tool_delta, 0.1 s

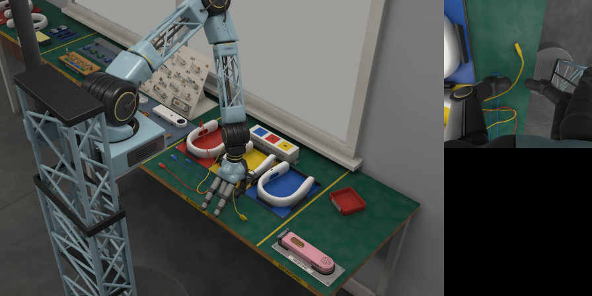R 47 1419 1482, -2 99 -14, -67 -12 -73, 24, tips 0 -25 158, 30 125 157, 0 23 160, -30 125 157. Base. Camera 1489, 0 62 78, 100 0 0

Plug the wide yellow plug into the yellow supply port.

R519499511505516494501t500500500i500500499m500500500r500500500 B500500500
